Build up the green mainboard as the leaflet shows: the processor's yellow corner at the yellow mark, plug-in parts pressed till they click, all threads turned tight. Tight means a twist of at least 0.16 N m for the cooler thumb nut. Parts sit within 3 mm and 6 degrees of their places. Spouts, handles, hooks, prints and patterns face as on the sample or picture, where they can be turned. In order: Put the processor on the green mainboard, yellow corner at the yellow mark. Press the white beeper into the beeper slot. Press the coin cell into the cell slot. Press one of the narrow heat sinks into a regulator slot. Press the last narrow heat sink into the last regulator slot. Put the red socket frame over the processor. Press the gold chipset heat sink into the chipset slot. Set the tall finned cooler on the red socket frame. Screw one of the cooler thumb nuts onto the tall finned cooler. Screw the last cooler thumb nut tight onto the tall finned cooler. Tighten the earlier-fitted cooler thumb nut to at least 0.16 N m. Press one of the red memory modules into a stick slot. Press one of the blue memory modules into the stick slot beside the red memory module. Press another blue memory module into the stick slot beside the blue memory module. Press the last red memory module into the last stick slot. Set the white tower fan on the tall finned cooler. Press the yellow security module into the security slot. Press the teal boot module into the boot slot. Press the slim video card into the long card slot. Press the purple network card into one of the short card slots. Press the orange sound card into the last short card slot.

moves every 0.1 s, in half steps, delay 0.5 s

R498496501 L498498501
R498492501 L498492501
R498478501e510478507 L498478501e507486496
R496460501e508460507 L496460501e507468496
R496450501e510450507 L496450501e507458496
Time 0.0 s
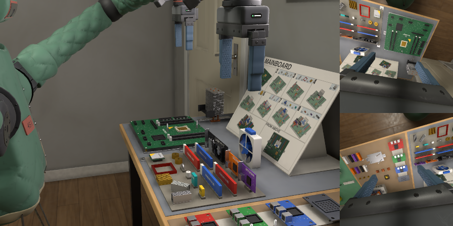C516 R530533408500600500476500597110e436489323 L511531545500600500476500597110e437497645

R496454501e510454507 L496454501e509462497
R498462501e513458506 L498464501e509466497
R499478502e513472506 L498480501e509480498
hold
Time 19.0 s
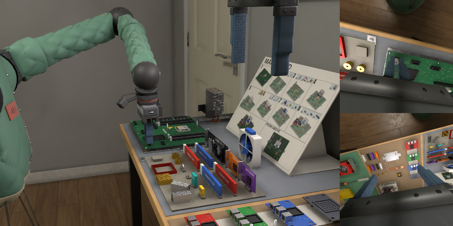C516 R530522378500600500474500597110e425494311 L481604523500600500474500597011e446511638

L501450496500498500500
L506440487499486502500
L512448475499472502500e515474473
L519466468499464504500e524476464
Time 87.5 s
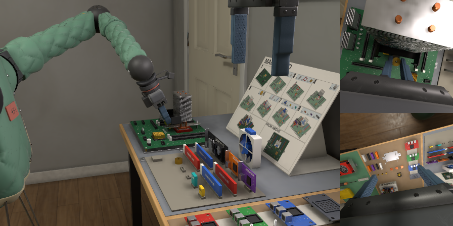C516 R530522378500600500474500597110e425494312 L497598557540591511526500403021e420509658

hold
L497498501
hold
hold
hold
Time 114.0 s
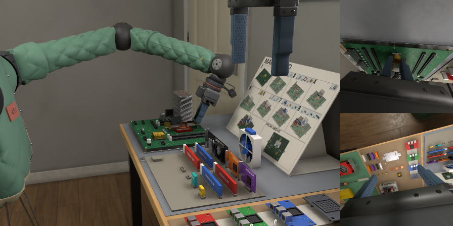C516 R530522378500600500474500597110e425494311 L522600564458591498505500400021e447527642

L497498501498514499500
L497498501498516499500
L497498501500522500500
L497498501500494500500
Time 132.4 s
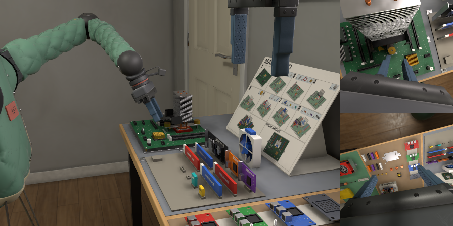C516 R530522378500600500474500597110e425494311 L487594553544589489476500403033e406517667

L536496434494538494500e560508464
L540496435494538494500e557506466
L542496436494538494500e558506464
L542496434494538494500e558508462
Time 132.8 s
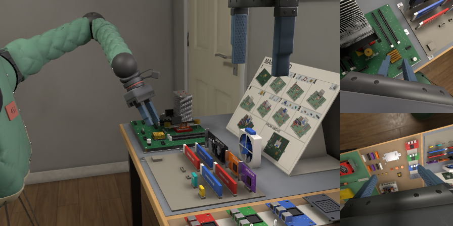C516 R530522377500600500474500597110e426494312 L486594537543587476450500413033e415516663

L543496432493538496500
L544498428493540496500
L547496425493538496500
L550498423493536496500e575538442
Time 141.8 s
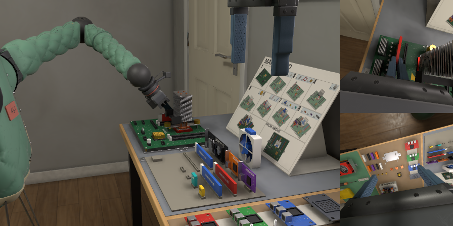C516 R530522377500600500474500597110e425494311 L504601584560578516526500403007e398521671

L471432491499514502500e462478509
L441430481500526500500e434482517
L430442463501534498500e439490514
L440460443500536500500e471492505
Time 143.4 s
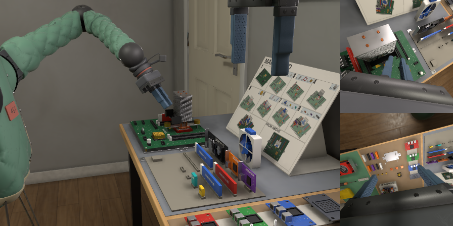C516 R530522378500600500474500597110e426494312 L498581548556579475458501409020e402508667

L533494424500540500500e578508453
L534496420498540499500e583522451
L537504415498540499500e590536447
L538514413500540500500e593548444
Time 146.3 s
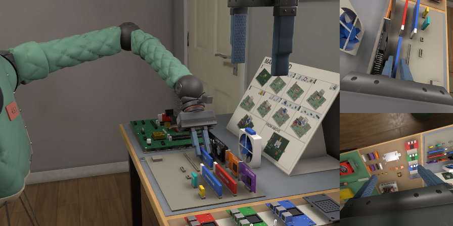C516 R530522378500600500474500597110e425494311 L523605496515579441403500475020e455527634

L489422513500492500500
L479406525500482500500
L466406540500472500500
L456418553500468500500
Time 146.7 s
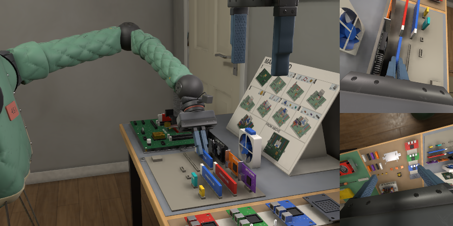C516 R530522378500600500474500597110e425494311 L523605496515579441403500475006e455526634

L451432562500464500500
L450444566500462500500e426432535
L448458563500462500500e430444530
L450462566500462500500e429456532
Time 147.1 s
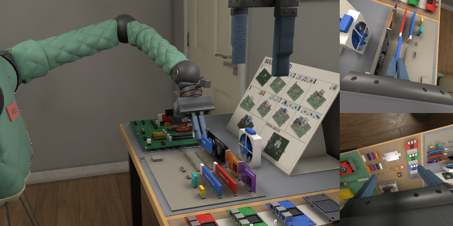C516 R530522378500600500474500597110e425494311 L521591498519579442405500469006e449517637

L453466567500462500500e431470531
L461466569500462500500e436478530
L469464572500462500500e438484529
L476464574500462500500e441490527
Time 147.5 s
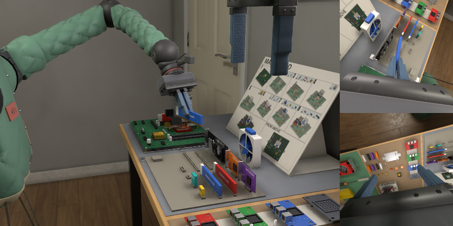C516 R530521378500600500474500597110e425494311 L512576510533579448416500446006e434501645

L486466575502462501500e447492523
L494466578502464501500e452494518
L500464578500464500500e455494517
L506464582500462500500e460496514
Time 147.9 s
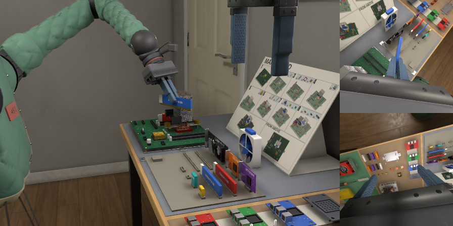C516 R530522377500600500474500597110e425494312 L503569524547578459434500425006e417493653

L511468585500460500500e465498512
L513472584500462500500e472500510
L514490586500462500500e480506510
L516514589500462500500e489514509
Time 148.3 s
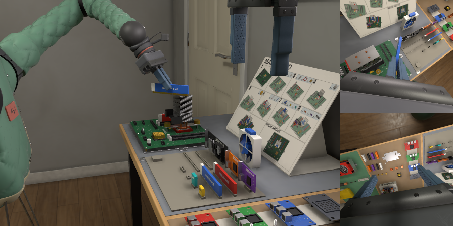C516 R530522378500600500474500597110e425494312 L500562540556579473457500410006e404491659

L513548578502462501500e508522507
L510574562503462499500e529526503
L507594544501464498500e545528497
L503602530500470500500e554530494
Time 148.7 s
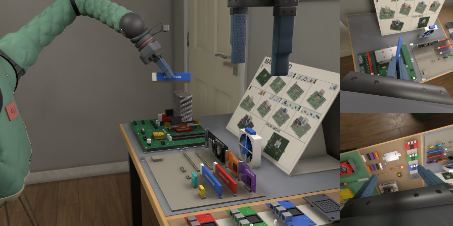C516 R530522378500600500474500597110e425494312 L502556557561579489483500402006e394491662

L500604521500480500500e552538496
L498602512e546546500
L496584505e533556508
L497560503e526562510
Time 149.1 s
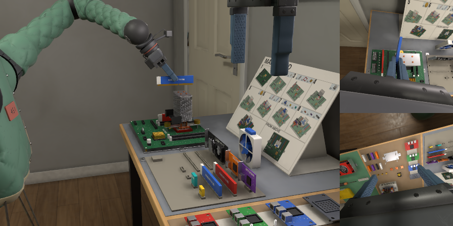C516 R530522378500600500474500597110e425494312 L505565573561579507511500401006e393495665

L497532503500500500500e517548507
hold
hold
hold
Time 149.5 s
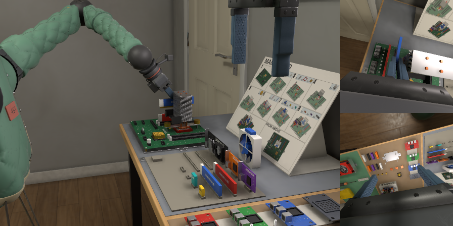C516 R530522377500600500474500597110e426494311 L506587578560579516526500403006e401503665

L498508499
L500518500
L499520502
L497518501
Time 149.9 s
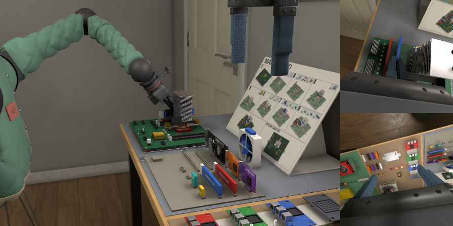C516 R530522378500600500474500597110e425494311 L506596578560579516526500403006e404512667

L497518501
L502520501
L506530502e520510496
L510538503
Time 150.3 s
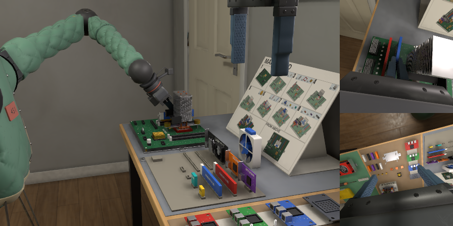C516 R530522377500600500474500597110e425494312 L506598578560579516526500403006e405513667

L511540506
L509536505
L505524504
L501512503
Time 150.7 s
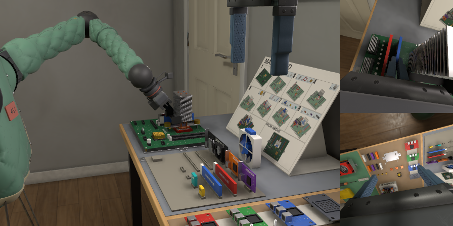C516 R530521378500600500474500597110e425494311 L506601578560579516526500403006e406515667

L500504500
L500500500
hold
L500500500
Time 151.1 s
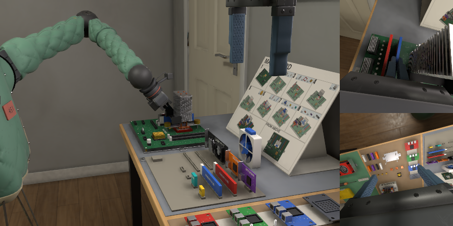C516 R530522377500600500474500597110e426493312 L506601578561578516526500403006e406515667

hold
hold
L497498501500500500500
hold
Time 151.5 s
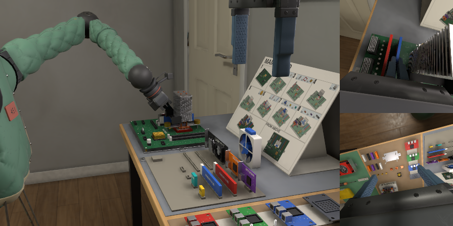C516 R530522378500600500474500597110e426494312 L506601578561578516526500403006e406516667

hold
hold
L497498501500500500510
L497498501500500500507
hold
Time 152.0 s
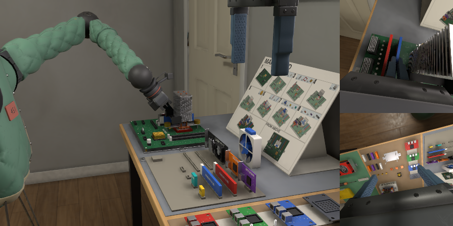C516 R530522378500600500474500597110e426494312 L506601578561578516526500403006e406516667

hold
L498496499
L498476499499500502500
L498450499
L487422496499506502500e475466500
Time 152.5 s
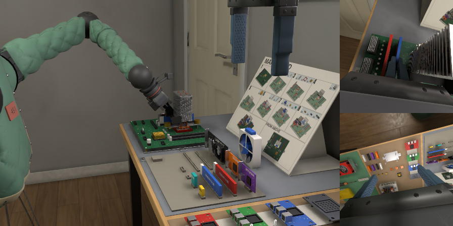C516 R530522377500600500474500597110e425494311 L506601578560578516526500403015e406516667

L471408491500514500500e456462505
L447428481500520500500e448478513
L426470470500524500500e450500520
L434506443500530500500e490506505
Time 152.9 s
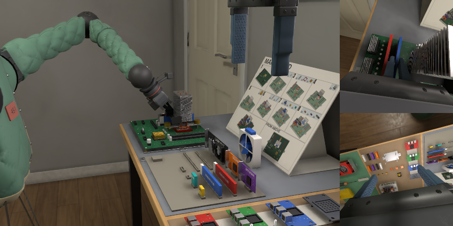C516 R530522378500600500474500597110e425494311 L506600578560578516526500403013e405515667

L461518412500532500500e543496484
L495518391500534500500e582484467
L512514384500538500500e594482456
L522510390500540500500e593484452
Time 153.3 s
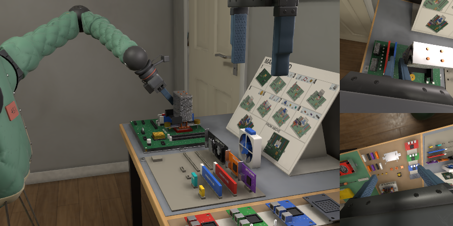C516 R530522377500600500474500597110e425494311 L500584576561579511517500402013e396509669

L526506393497540501500e589486451
L529504396498540499500e586486448
L532504399498540499500e585488443
L532504401500540500500e581490442
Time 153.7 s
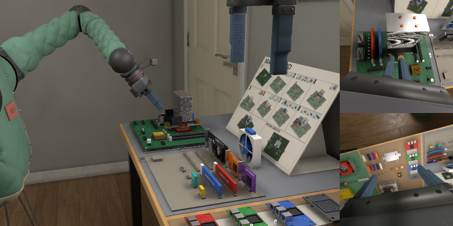C516 R530521378500600500474500597110e425494312 L492587559562579497495501400013e401508667

L532502401500538500500e581488438
L532502401498538499500e578490434
L532502401498540499500e574488431
L530504400498540499500e574490427
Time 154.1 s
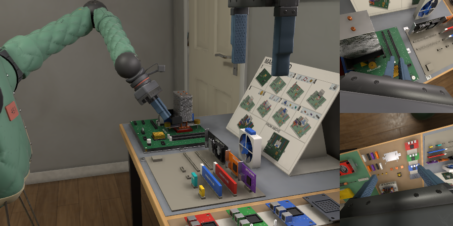C516 R530522378500600500474500597110e425494312 L498589536558579480467501406013e419503656

L530502398498540499500e574490419
L531502395500540500500e576492413
L532502393500538500500e577504411
L532504393498536499500e573518414
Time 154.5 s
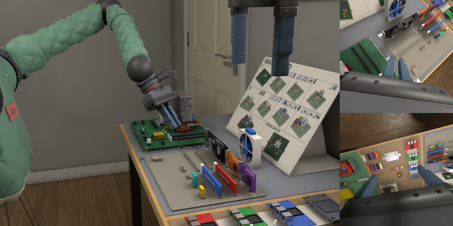C516 R530522377500600500474500597110e425494312 L505590514550579465442500419013e435500644

L532504393498536499500e574538419
L531502395498534499500e573556422
L530502398499530497500
L525508414499524497500
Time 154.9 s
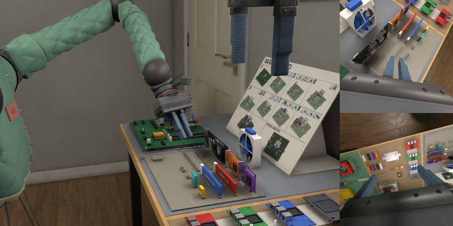C516 R530522378500600500474500597110e425494312 L512591493537579452421500439013e450497627

L518514437500518500500
L508510467
hold
L497496501499500497500
